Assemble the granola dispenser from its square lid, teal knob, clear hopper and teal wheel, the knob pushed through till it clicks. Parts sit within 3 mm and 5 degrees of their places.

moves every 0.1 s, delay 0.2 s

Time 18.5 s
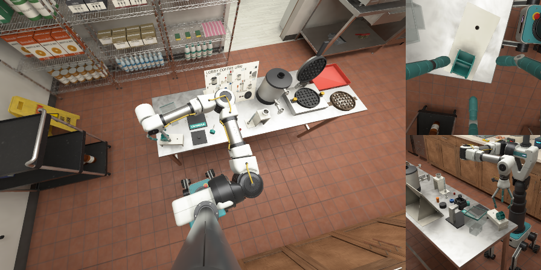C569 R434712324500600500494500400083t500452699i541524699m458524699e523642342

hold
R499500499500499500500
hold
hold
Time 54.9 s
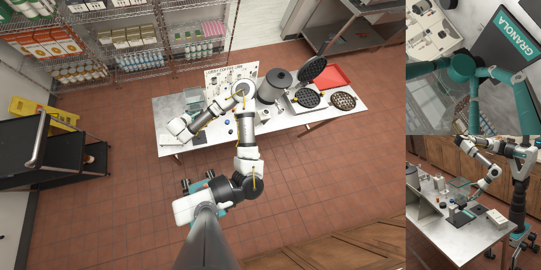C569 R483714366526572565416550479022t500455698i505502700m500502700e544622339

Rt500471499
Rt500491500
Rt500508501
Rt500511502
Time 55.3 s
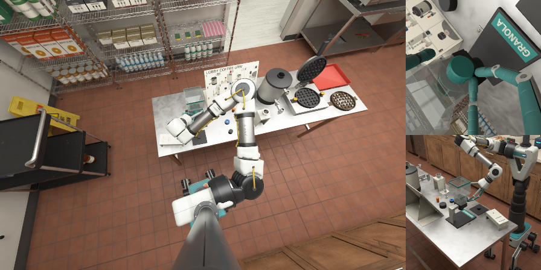C569 R484714365527572564416550479050t500426698i509505699m491505700e544622340

hold
Rt500503501
Rt500501500
hold
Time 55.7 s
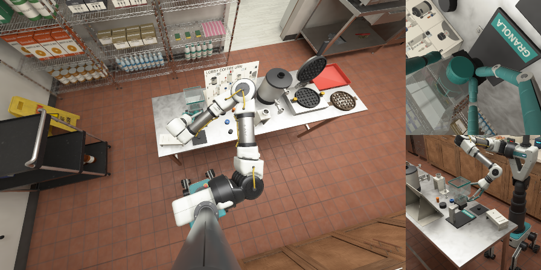C569 R484714365527572564416550480043t500437700i509506699m491505700e544622340

hold
R501499490499500500500t500505500i515509500m484509500e502496499
R504500481497501502500t500511500
R506501474493502504500t500512500
R508504473488503507500t500512500
R509509475484504510500t500512500
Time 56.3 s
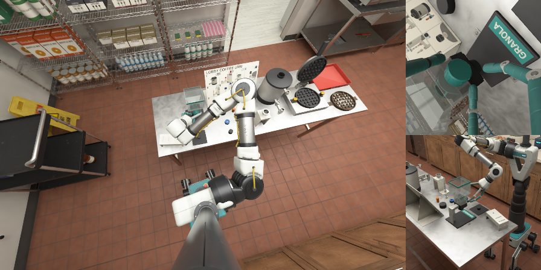C569 R485714361526574562415548479058t500448699i523514699m476514700e545621340

R510513475482505511500t500512500
R510516476481505511500t500512500
R509518477481505511500t500507500m501500500
R508520479480506511500t500509498i486492496m514492496
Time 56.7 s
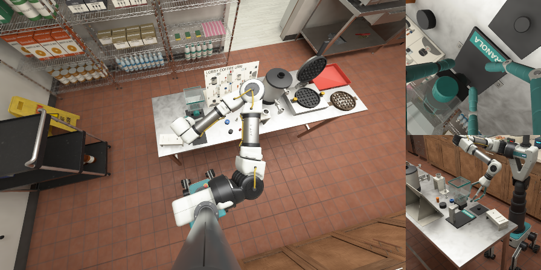C569 R487719352520586547409534476049t500464700i524514699m475514700e556624340

R508521481480506511500t500502500i501500500m501500500
R508522481480506511500t500505499i497498499m503498499
R508523482480506510500t500501501i507504502m493504502
R508522483481506509500
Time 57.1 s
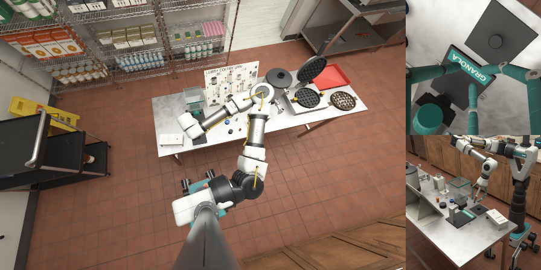C569 R489726345511596526405518476038t500471699i520512698m480511699e568630340

R507521484482505508500e530520495
R506517486486504507500m498501500e524514495
R505513489489503505500e520511495
R503507493493502503500i501500500
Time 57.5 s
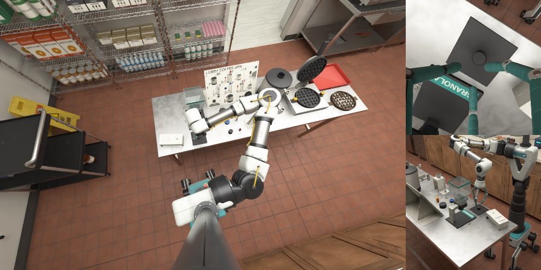C569 R491733338503600506402504479043t500472699i524514699m476514700e577636338

hold
R500501497
hold
hold
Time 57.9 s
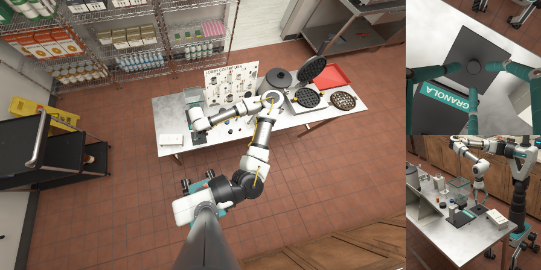C569 R492736337500600500402500481044t500472699i525514699m475514699e579638338

hold
R500505499
R500512499
R500521499
R499524499
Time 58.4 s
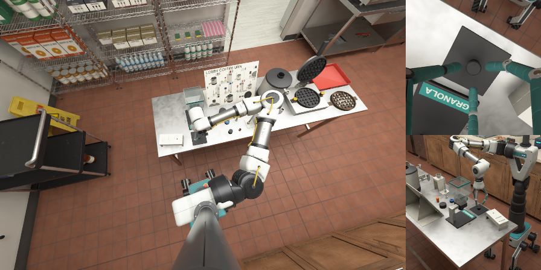C569 R492737337500600500402500481044t500472699i525514699m475514699e579639338

R499524498
R500519498
R500512498
hold
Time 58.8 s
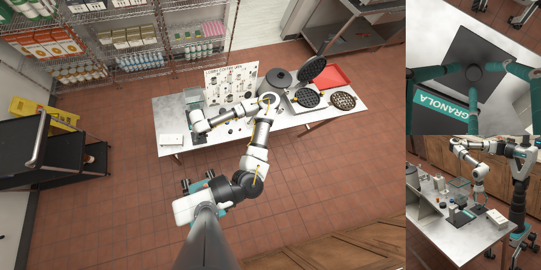C569 R492745337501600500402500481044t500472699i525514699m475514699e578644339

R499501499500500501500
hold
hold
hold
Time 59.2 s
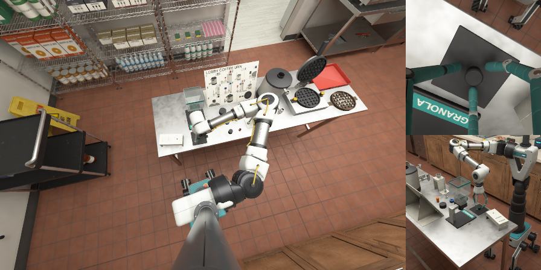C569 R492746337500600500402500481044t500472699i525514699m475514699e579645339

Rt500506500i495498500m505497500
Rt500511500i491495500m510495500
Rt500512500i490494500m510494500
Rt500511500i490494500m510494500
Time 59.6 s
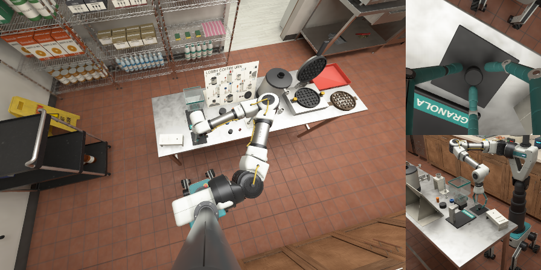C569 R492746337500600500402500481032t500478700i520512699m480511700e579645339

Rt500504498i494497498m506496498
Rt500514493i482489491m519489491
Rt500524489i470482484m531482484
Rt500526490i468481484m532482484
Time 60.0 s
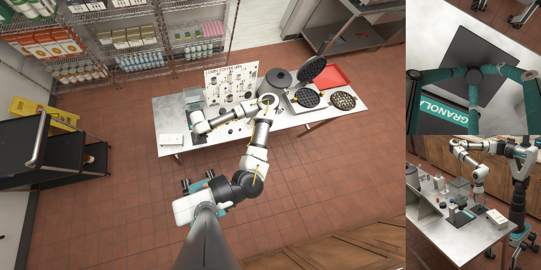C569 R492746337500600500402500481023t500483699i516509699m485509700e579645339

Rt500524491
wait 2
R499493499
R499484499
R499468499
R498454500e506474494
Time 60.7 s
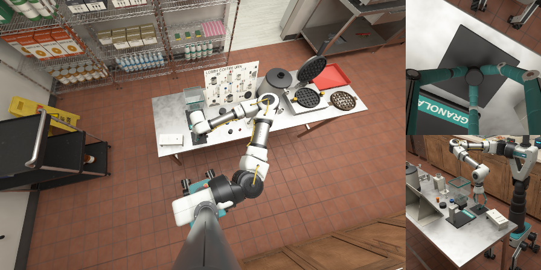C569 R492746337500600500402500481021t500484698i516509699m486509699e579644339

R496441502500499500500e505468492
R494433504e504464491
R491428506500499500500e501465491
R490427506500499500500e499466491
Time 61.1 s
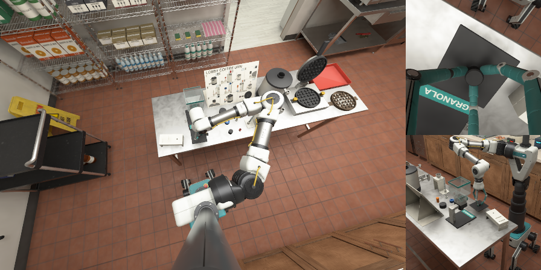C569 R491731337499600500402499480021t500484698i516509699m486509699e581635337

R490428504e500466490
R492427502500499500500
R494427499
R497426497500499500500
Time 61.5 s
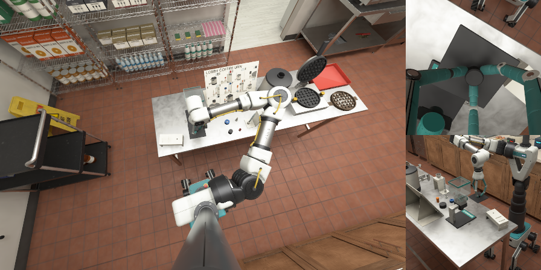C569 R488710339499600500402499480021t500484698i516509699m486509699e580624334

R499427499500498500500e502472487
R501427502e502474487
R503428508e501475487
R503430516499499500500e498478489
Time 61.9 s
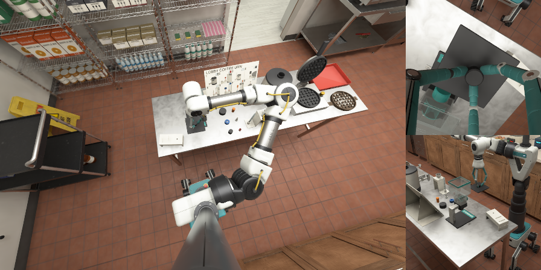C569 R488687339498600500402498478021t500484698i516509699m486509699e580615330

R503438530e494483493
R501447542500499500500i469480484m531482484e487489499
R498463554500499500500e483497505
R495476562e478502509
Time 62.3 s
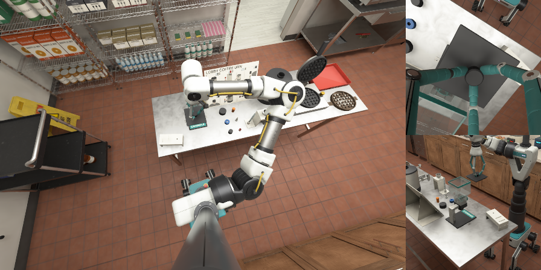C569 R489666346498600499403498477021t500484698i516509699m486509699e577608328

R493491567500499501500e474507513
R492502566e472510514
R492508555501499500500
R494510539
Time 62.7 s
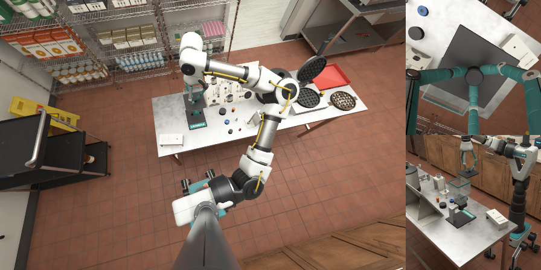C569 R487659365497600498403497476021t500484698i516509699m486509699e569609331

R496508522
R498507509
R499507502
R499507499
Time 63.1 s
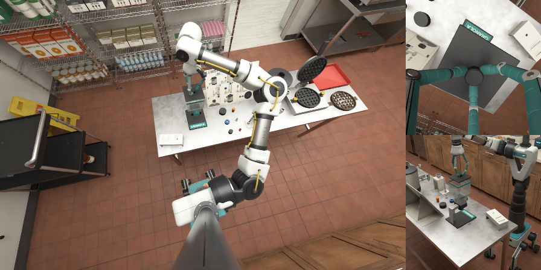C569 R486662378497600498403497475021t500484698i516509699m486509699e564612333

R499506499
hold
hold
hold
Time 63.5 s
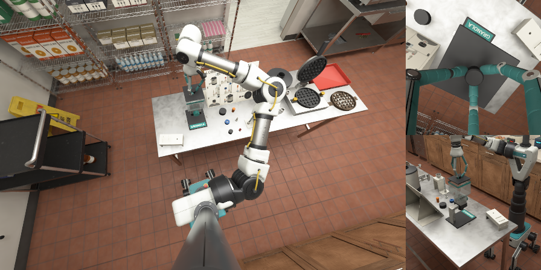C569 R486664378497600499403497475021t500484698i516509699m486509699e565613334

hold
R500499498
R500501498
R500503498500501500500
R500504499t500523492i468480484
R499505499
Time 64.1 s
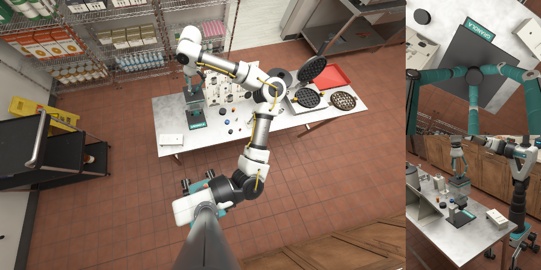C569 R486665378497600499403497475021t500484698i516509699m486509699e565613334

R499506499
R499506498
R499506498
R499505498
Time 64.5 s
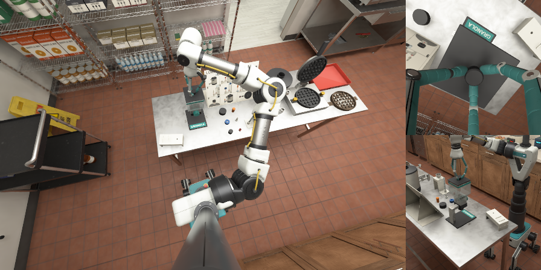C569 R486667379497600499403497476021t500483698i516509699m486509699e566614334

hold
hold
hold
Rt500512496i483489493m516491493
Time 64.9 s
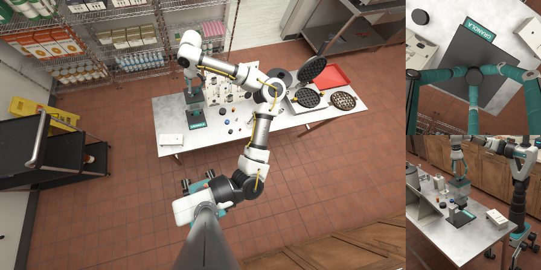C569 R486669379497600499403497476022t500483698i516509699m485509699e566615335

Rt500500501i500500501m500500501
Rt500499500i501500500m499500500
Rt500499500i501501500m499501500
Rt500499499i501501499m499501499
Rt500498500i502501500m498501500
Rt500493500i505502500m494503500
Rt500491501i504502501m494503501
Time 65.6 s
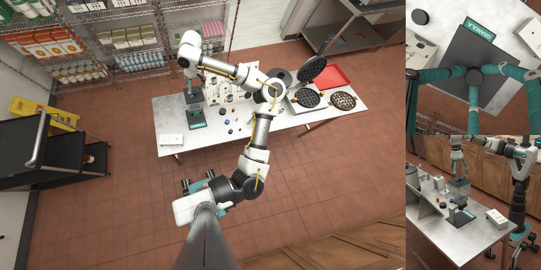C569 R486669379497600499403497476027t500481698i518511699m483510699e566615335

Rt500491502i503502501m494503501
Rt500494502
R500495499t500495501i501501500m499501500
R500487499t500496501m501500500
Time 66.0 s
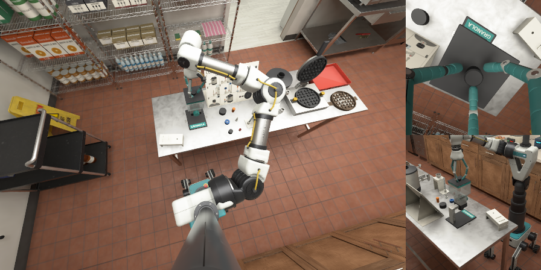C569 R486669379497600499403497476040t500473699i522513700m476514700e566615335

R500479498
R500475497t500503500e497491496
R502474492t500504499e501489494
R506473485t500504499e507488492
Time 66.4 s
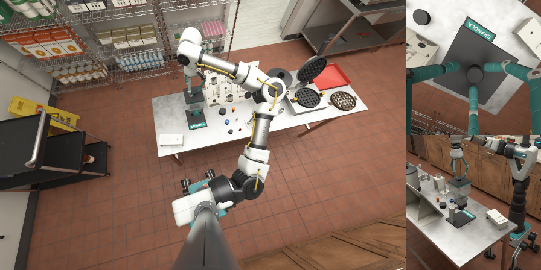C569 R486664378497600499403497476043t500470700i523513699m477514700e565613334

R511472477e514488490
R514473469t500501500
R514478467
R512483470
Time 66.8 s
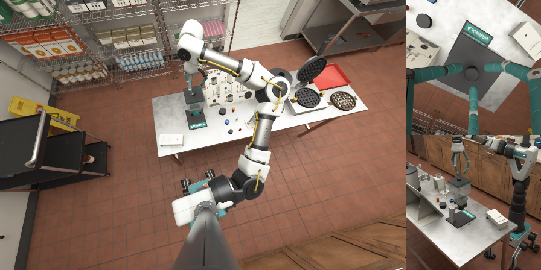C569 R489656373497600499403497476040t500474699i523513699m477513700e568609331

R508488478
R504492486
R501496493
hold
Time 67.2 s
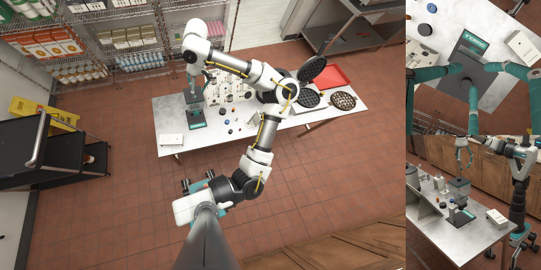C569 R492652366497600500403497476040t500474699i523513699m477513700e573607329

hold
hold
hold
hold
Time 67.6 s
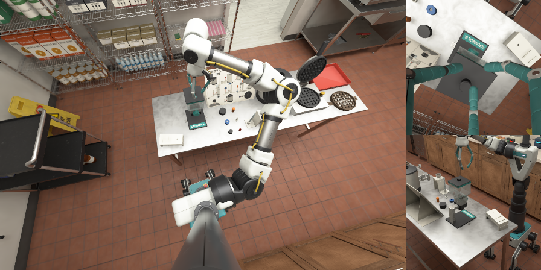C569 R492652365497600499403497476040t500474699i523513699m477514700e573607328

hold
hold
hold
hold
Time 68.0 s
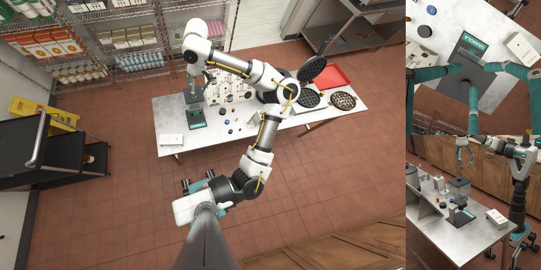C569 R492652365497600499403497476040t500474699i523513699m477513700e573607328

done
